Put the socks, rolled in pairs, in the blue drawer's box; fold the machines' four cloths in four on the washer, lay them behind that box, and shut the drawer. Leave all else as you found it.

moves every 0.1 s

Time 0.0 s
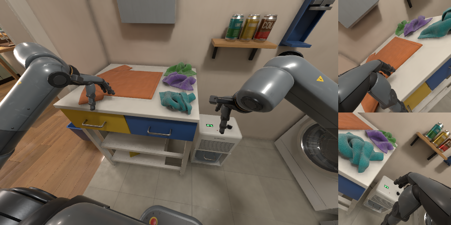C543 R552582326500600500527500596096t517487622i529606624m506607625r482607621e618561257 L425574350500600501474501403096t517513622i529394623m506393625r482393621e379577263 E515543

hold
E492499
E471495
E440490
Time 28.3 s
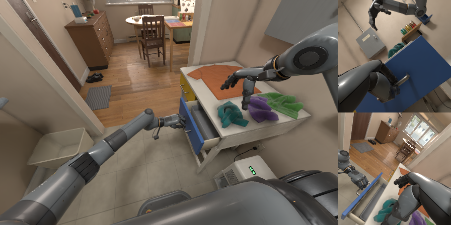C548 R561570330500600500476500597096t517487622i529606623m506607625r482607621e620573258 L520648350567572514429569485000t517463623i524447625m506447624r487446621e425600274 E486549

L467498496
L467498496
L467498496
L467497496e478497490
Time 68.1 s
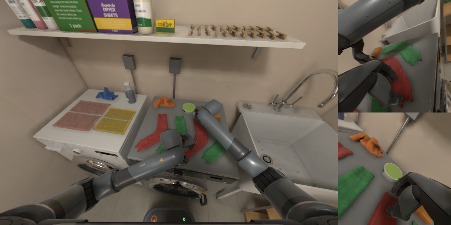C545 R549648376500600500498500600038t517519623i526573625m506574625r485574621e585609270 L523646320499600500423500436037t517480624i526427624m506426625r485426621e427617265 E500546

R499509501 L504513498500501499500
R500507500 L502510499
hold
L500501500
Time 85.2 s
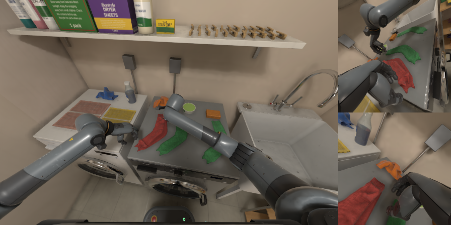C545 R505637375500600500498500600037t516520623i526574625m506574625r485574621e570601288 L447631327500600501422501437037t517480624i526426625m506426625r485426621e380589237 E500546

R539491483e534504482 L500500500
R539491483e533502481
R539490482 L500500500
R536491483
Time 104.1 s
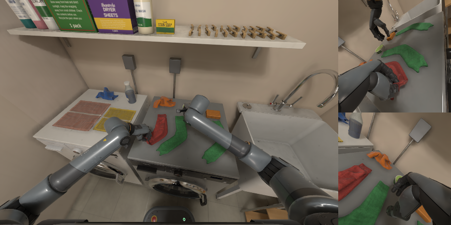C545 R528631365500600500499500600037t516520623i526574625m506574625r485574621e589602276 L465645336502600501423502437000t517455620i525441625m506443624r487448621e393604248 E500546

Lr500501500
L501499500500500501500m500510495
L503497502498499503500
L506495505495499506500
L507495507494499507500
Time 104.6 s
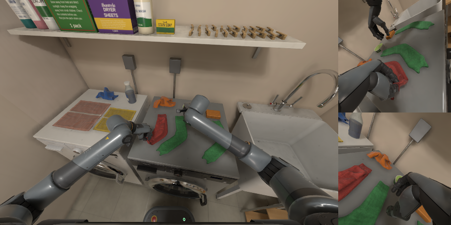C545 R528631365500600500499500600037t516520623i526574625m506574625r485574621e589602276 L466644337497600498423496436000t517455620i525441625m506443624r487449621e394604253 E500546

L508495508494499507500
L507496507494499506500
L507496506495499506500
L507497507495499506500
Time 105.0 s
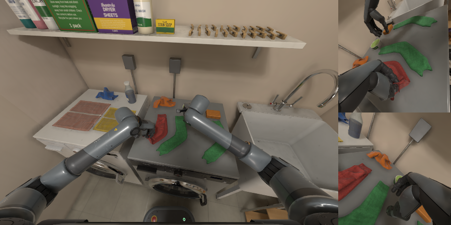C545 R528631365500600500499500600037t516520623i526574625m506574625r485574621e589602276 L469642339487599489425483436000t517455620i525441625m506443624r487449621e398603263 E500546

L508498507495499506500
L508499507495499506500
L507500507495499506500
L507500507495499506500
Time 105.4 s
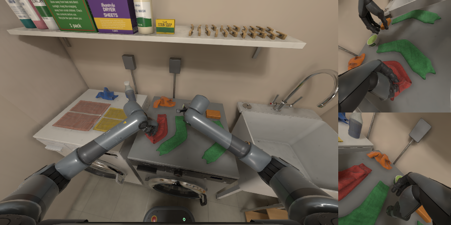C545 R528631365500600500499500600037t516520623i526574625m506574625r485574621e589602276 L472642342479596481428471436000t517455620i525441625m506443624r487449621e404602272 E500546

L507501506494500506500
L507502507494499507500
L508502507494499507500
L508503507495499506500
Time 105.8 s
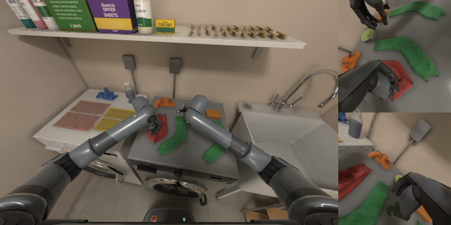C545 R528631365500600500499500600037t516520623i526574625m506574625r485574621e589602276 L475642345470591472433459439000t517455620i525441625m506443624r487449621e411600281 E500546

L507504507495499506500
L507504507494499507500
L507504506494499507500
L506506506494499507500
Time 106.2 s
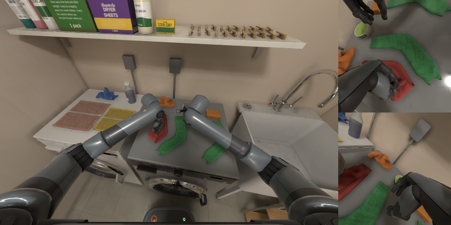C545 R528631365500600500499500600037t516520623i526574625m506574625r485574621e589602276 L477644347461585463439447442000t517455620i525441625m506443624r487449621e419598288 E500546

L505507505494499506500
L505507504494500506500
L504507503495500505500i498520491
L502506503496500505500
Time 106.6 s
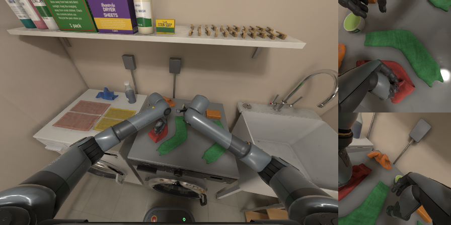C545 R528631365500600500499500600037t516520623i526574625m506574625r485574621e589602276 L479647349454577455444436447000t517455620i525441625m506444624r487449621e427595293 E500546

L501506502496500505500
hold
hold
hold
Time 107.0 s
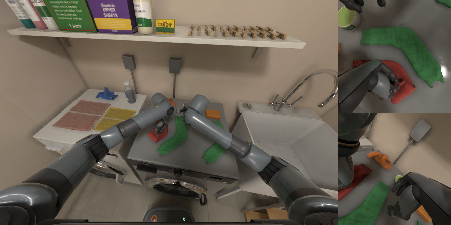C545 R527631365500600500499500600037t516520623i526574625m506574625r485574621e589602276 L479648350451573453447432449000t517455620i525442625m506444624r487449621e430594294 E500546

hold
L500499500t502485493i499514494m500505497r500497500
L500498500t501502500i500503498m500498499r499491500
L500497500t500514503i500495500m500493500r499493499
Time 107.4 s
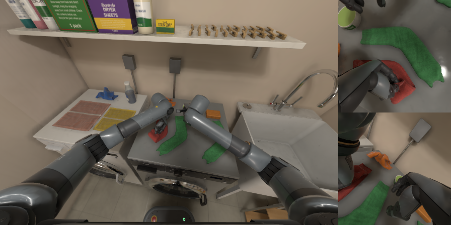C545 R528631365500600500499500600037t516520623i526574625m506574625r485574621e589602276 L479648350451573453447432449000t517455620i525441624m506443624r487446621e430594294 E500546

Lt500517503i501494500m500492500r499491500
L500498500t499516503i501493501r499493501
L501497500501500499500t499507501i500497500
L501496500t500503500i500498500m500498500r500496500
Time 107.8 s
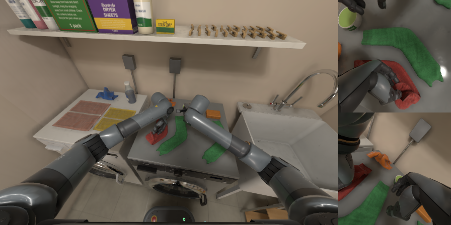C545 R528631365500600500499500600037t516520623i526574625m506574625r485574621e589602276 L480647350451574453447433449020t517472624i525435625m506435624r486436621e430594294 E500546

L501494501502500497500t500505500i501494500m500494500r499493500
L501492501504500495500
L501492501506500495500
L501491501506500494500
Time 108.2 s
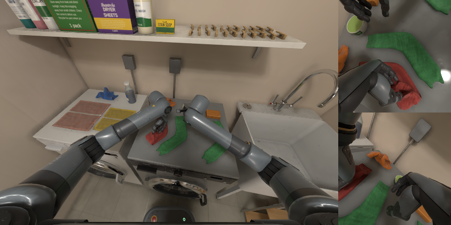C545 R528631365500600500499500600037t516520623i526574625m506574625r485574621e589602276 L480644350456579458443439445030t517477623i526430625m506430624r485429621e426595293 E500546

L501491501506500493500
L500491500506500493500t500502500i500498500m500498500r500498500
L498493498507499493500t500508500i501492500m500492500r499492500
L496493496508499492500t500510500i501490500m500490500r499490500
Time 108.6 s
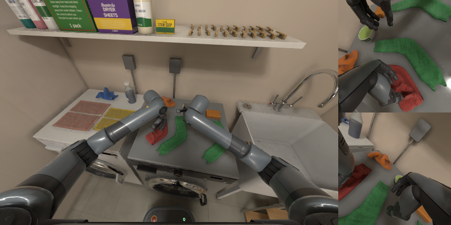C545 R528631365500600500499500600037t516520623i526574625m506574625r485574621e589602276 L481640351465587466437451439035t517479624i526427625m506427624r485427621e420597289 E500546

L495495495509500491500
L494495494509500491500
L493495493509499491500
L493496493509499491500
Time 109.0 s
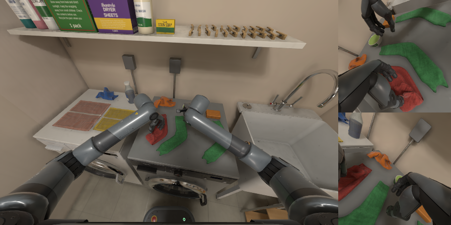C545 R528631365500600500499500600037t516520623i526574625m506574625r485574621e589602276 L479638349476594477433467434051t517487623i527419625m506419624r484419621e411601280 E500546

L493496494509499491500
L494497494508499490500
L493498493509499490500
L493499493509499491500
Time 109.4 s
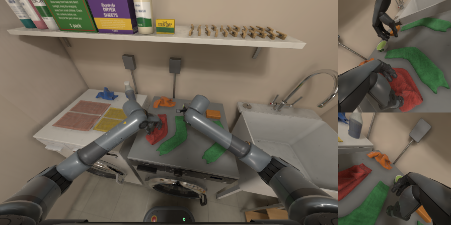C545 R528631365500600500499500600037t516520623i526574625m506574625r485574621e589602276 L476637346492599492430489429051t516487623i527419625m506419624r484419621e404604268 E500546

L493499492509500491500
L493500492509500491500
L492501493509499491500
L492500493509499491500
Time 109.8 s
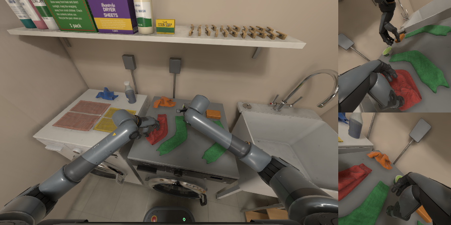C545 R528631365500600500499500600037t516520623i526574625m506574625r485574621e589602276 L474637344504600504430506429051t516487623i527419625m506419624r484419621e398607255 E500546

L492500492509499491500
L493500493509499492500
L496501496506500495500
hold
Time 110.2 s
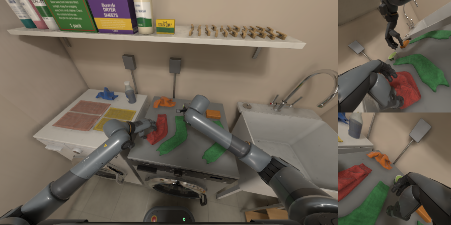C545 R528631365500600500499500600037t516520623i526574625m506574625r485574621e589602276 L471637341517597518433525430051t517487623i527419625m506419624r484419621e396608244 E500546

hold
L500500500
L500501499t500496500i500503500m500502500r500503500
L499505497502503497500t500494500i499508500m500508500r501508500
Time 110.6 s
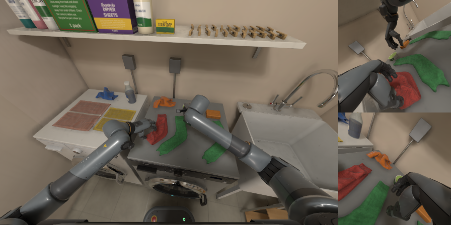C545 R528631365500600499499501600037t516520623i526574625m506574625r485574621e589602276 L471637341517597518433525430051t517487623i527419625m506419624r484419621e395607243 E500546

L497510494506506493500i499510500m500510500r501510500
L496512494507507491500t500496500i500505500m500505500r500505500
L496511494507507491500t500496500i500504500m500504500r500504500
L496510495506507493500
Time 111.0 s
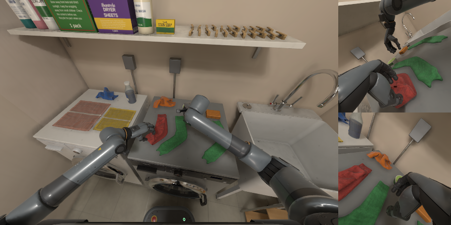C545 R528631365500600500499500600037t516520623i526574625m506574625r485574621e589602276 L470641339531592525430539440036t517481624i526428625m506427624r485428621e391604238 E500546

L497511496505506494500t500496500
L499509498504504495500t501495500i500503500m500501500
L500507499503502497500t500499500i500501500
L501506500t500496499i500503500m500501500r500504500
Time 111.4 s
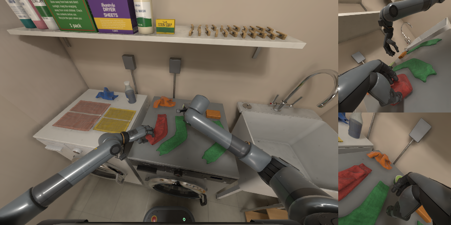C545 R528631365500600500499500600037t516520623i526574625m506574625r485574621e589602276 L470645338538588528429548448030t517476624i526431625m506429624r485429621e387599239 E500546

L502505500t500501500i500499500m500500501r500500499
L502505501r500499500
L502505502
hold
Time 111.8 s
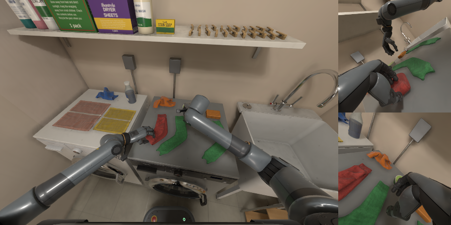C545 R528631365500600500499500600037t516520623i526574625m506574625r485574621e589602276 L470648339539588529429548448030t517477623i526430625m506429625r485430621e388600240 E500546

Lm500500499
hold
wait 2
L500503500
L500505500
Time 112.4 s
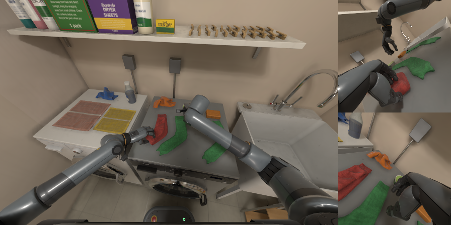C545 R528631365500600500499500600037t516520623i526574625m506574625r485574621e589602276 L470649339539588529429548448030t517477624i526430625m506429624r485429621e388600240 E500546

L500505500
L500505499
hold
L500503499
hold
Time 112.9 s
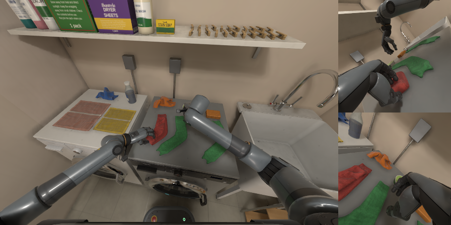C545 R528631365500600500499500600037t516520623i526574625m506574625r485574621e589602276 L470650339539588529429548448029t517476623i526430625m506429624r485429621e388600240 E500546

hold
hold
Lt500502500
Lt500503501
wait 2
L501503500
Lt500504500
Lt500501500i500502500m500502500r500502500
Lt500497500m500501500r501506500
L501504500t501490498i500505499m500502500
L502504501t502481495i499510498m500504499
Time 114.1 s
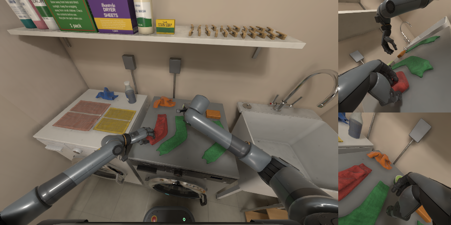C545 R528631365500600500499500600037t516520623i526574625m506574625r485574621e589602276 L470650339538588529429548448024t517472623i525432624m506431624r486434621e388601240 E500546

L502503501t503473490i499515495m500508497r500502500
L502501501t503475490i499515495m500509497r500502500
L502501500t502482492i499512496m500508498r500503500
L501501501t502483493i499513496r500503500
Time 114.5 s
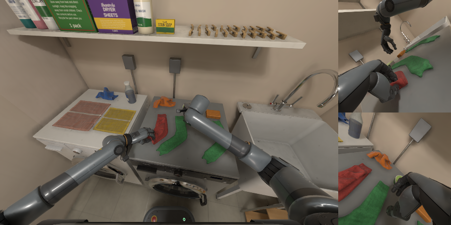C545 R528631365500600500499500600037t516520623i526574625m506574625r485574621e589602276 L471651339539588529429548448002t518457619i525439623m506437622r486437621e389601240 E500546

L501501501t502482492i499515495m500506499r500503500
L501501501t502480491i499516494m500507498r500503500
L501501501i499517494m500508498r500503500
L501501501t502479490i499518494r500503500
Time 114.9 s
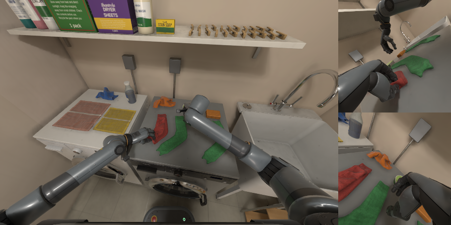C545 R528631365500600500499500600037t516520623i526574625m506574625r485574621e589602276 L472651340539588529429548448001t518456620i525438624m506438623r486440621e389602241 E500546

L501502501m500508497r500503500
L501502501t503478489i498519493m500509497
L501502501r500502500
Lt503477488i498519492
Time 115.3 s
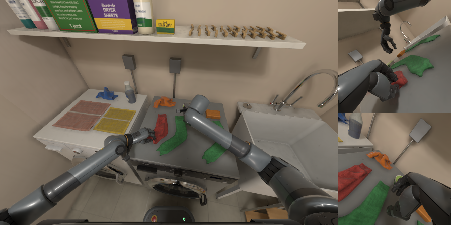C545 R528631365500600500499500600037t516520623i526574625m506574625r485574621e589602276 L472652340539588529429548448001t518457620i525439624m506439624r487444621e390602241 E500546

L501501500i498520492m500509496r500502500
hold
hold
Lt503476488
hold
Lm500510496
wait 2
Li498521492r500501499
hold
L502498500498500502500
L502494501496499505500t503475487m500510496r500501500
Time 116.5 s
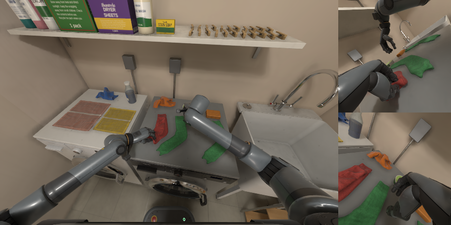C545 R528631365500600500499500600037t516520623i526574625m506574625r485574621e589602276 L473651340537589527429546447001t518457621i525440625m506440624r487445621e390603241 E500546

L503492502495498506500
L503491502495498507500m500510496
L503491503495497507500t503474487i498521491r500501500
L504492504494497507500m500510496
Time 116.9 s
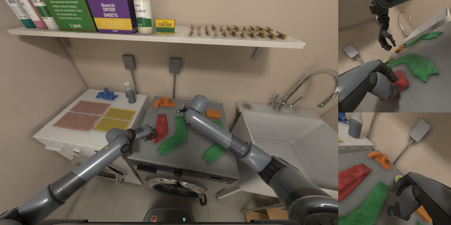C545 R528631365500600500499500600037t516520623i526574625m506574625r485574621e589602276 L473648341526594521427534441001t518457621i525440625m506440624r487446621e394606242 E500546

L505492504494497508500
L505492504494497508500m500511495
L505493504493497508500t503473486
L504493504494497507500
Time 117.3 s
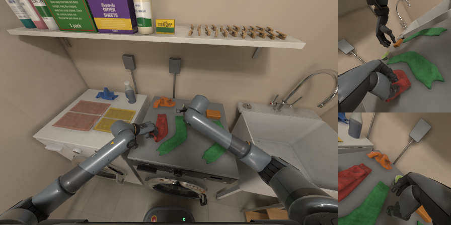C545 R528631365500600500499500600037t516520623i526574625m506574625r485574621e589602276 L475645342514598512427519435001t518457621i525440625m506441625r487447621e397608249 E500546

L503495503496498505500r500501500
hold
Li498522491
hold
hold
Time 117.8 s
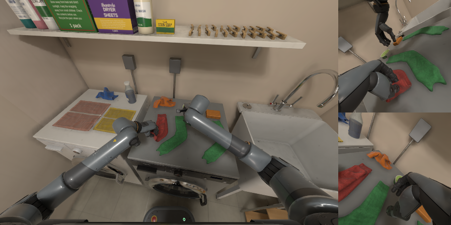C545 R528631365500600500499500600037t516520623i526574625m506574625r485574621e589602276 L475644343511599510427515433001t518457622i525440625m506441625r487447621e398608252 E500546

hold
hold
L500501500
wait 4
L503499502497499503500
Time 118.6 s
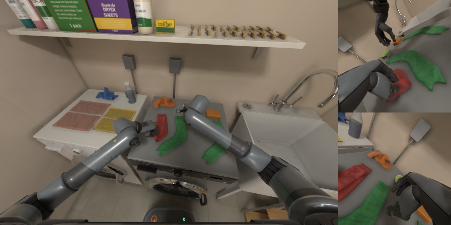C545 R528631365500600500499500600037t516520623i526574625m506574625r485574621e589602276 L475644343511599510427515433001t518457622i525440625m506441625r487447621e398608252 E500546

L506498505494497507500
L507496507492496508500
L507497508492495508500
L507498507492495508500
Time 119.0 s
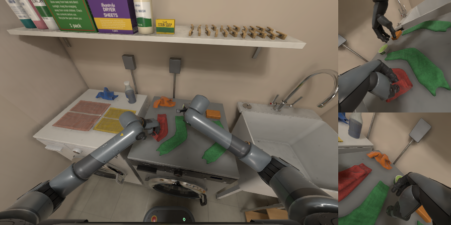C545 R528631365500600500499500600037t516520623i526574625m506574625r485574621e589602276 L478643345500600500430500428001t518458622i525440625m506441625r487447621e403608261 E500546

L506498507492496508500
L505498507492496507500
L505500508491495507500
L506501508490494508500m500511495
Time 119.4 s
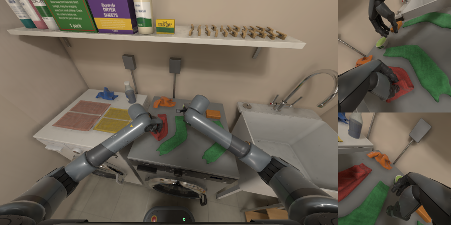C545 R528631365500600500499500600037t516520623i526574625m506574625r485574621e589602276 L480643348489598486436483425001t517458622i525441625m506441624r487447621e410606271 E500546

L506501508491494508500
L505501508491495507500t504472485
L505502508491495507500
L504502507491495507500
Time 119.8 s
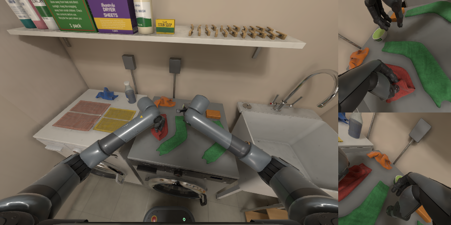C545 R528631365500600500499500600037t516520623i526574625m506574625r485574621e589602276 L482644351480594471446465423000t517458622i525441625m506441624r487447621e418603281 E500546

L503503507491495506500
L503503507491495506500
L504503506492495506500
L503504506492495505500
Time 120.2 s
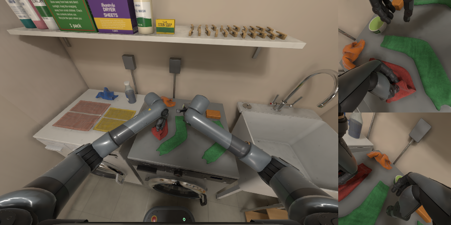C545 R528631365500600500499500600037t516520623i526574625m506574625r485574621e589602276 L483645353475586457456450426000t517458622i525441625m506441624r487447621e426600288 E500546

L502505506492495504500
L502505505493496504500r500501500
L502505504493497504500
L501504503494497503500
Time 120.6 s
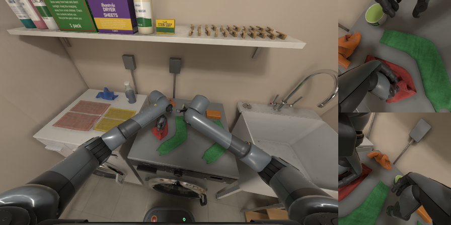C545 R528631365500600500499500600037t516520623i526574625m506574625r485574621e589602276 L484647355473579445464438430000t517458622i525442625m506441624r487448621e433596293 E500546

L501504503495497503500t505471485
L501503502497498502500
hold
hold
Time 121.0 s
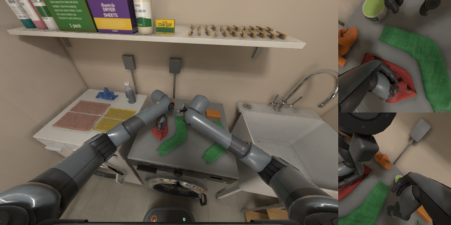C545 R527631365500600500499500600037t516520623i526574625m506574625r485574621e589602276 L484648356472575440468434432000t517458622i525442625m506441624r487448621e437595295 E500546

L499499499
hold
L500500500
hold
hold
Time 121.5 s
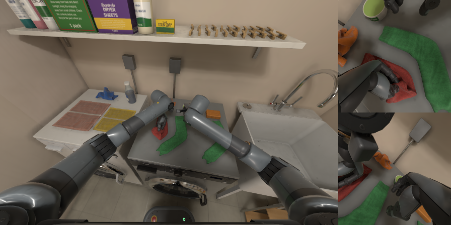C545 R528631365500600500499500600037t516520623i526574625m506574625r485574621e589602276 L484648356472575440468434432000t517458622i525442625m506441624r487448621e437595295 E500546

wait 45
L500499500t505472486
L500498500t503483492i499512495m500506497r500496500
L500498500t501502499i500501498m500499499r499492500
L500498500t500512501i501494500m500495500r499489500
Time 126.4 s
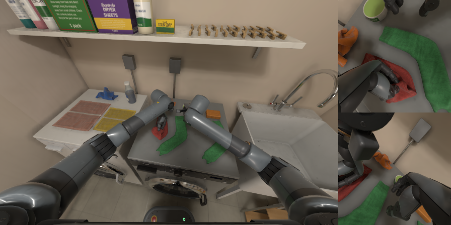C545 R528631365500600500499500600037t516520623i526574625m506574625r485574621e589602276 L484647356472575440468434432003t517460622i525441624m506440624r487443621e437595295 E500546

L500498500t500513501i501493500m500494500r499491500
L500497500t500513502i501493501r499494500
L500497500501500500500t500505501i500498500
L500496500502500499500t500503500i500498500m500498500r500496500
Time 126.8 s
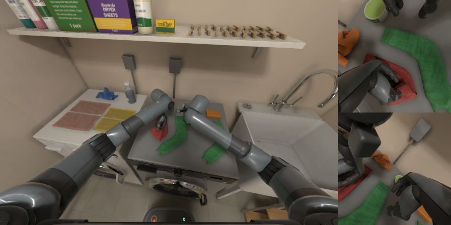C545 R528631365500600500499500600037t516520623i526574625m506574625r485574621e589602276 L484646356472576441468435431021t517473624i525435625m506435624r486436621e436594295 E500546

L500494501503501498500t500504500i500495500m500494500r499493500
L500492501504502498500
L501491502505502497500
L502491502506502497500t500502500r500499500
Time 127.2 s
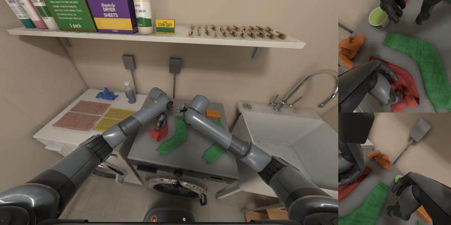C545 R528631365500600500499500600037t516520623i526574625m506574625r485574621e589602276 L485643357474580446464440428030t517476624i526430625m506430624r485429621e433595294 E500546

L501491501507502497500
L500491500508502496500t500503500i500498500m500498500r500498500
L499491497509503495500t500508500i501492500m500493500r499493500
L498492495510503494500t500510500i501490500m500490500r499490500
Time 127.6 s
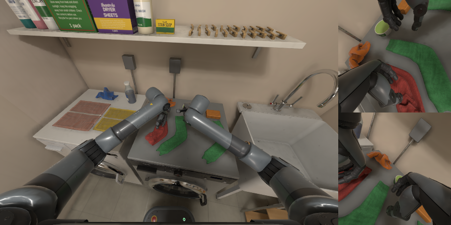C545 R528631365500600500499500600037t516520623i526574625m506574625r485574621e589602276 L485639357478589459457454422039t517481624i526425625m506425624r485425621e428598291 E500546

L497493493510503494500
L496494492510503493500
L496494492511503493500
L496494492511503493500
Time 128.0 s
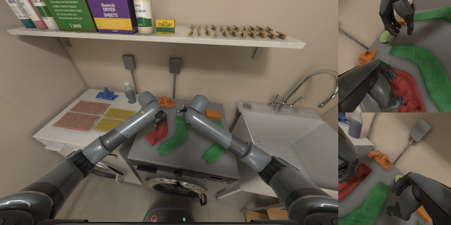C545 R528631365500600500499500600037t516520623i526574625m506574625r485574621e589602276 L483637354485595474451469419051t517487623i527420625m506419624r484419621e419602283 E500546

L495495492511503493500
L494495491511503493500
L493497491511503493500
L493499491511503492500
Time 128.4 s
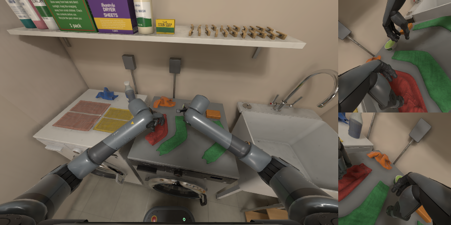C545 R528631365500600500499500600037t516520623i526574625m506574625r485574621e589602276 L481635351494599491445489417051t517487623i527420625m506419624r484419621e411606272 E500546

L492500490511503492500
L491500490512503491500
L490500490512503491500
L490500489511503491500
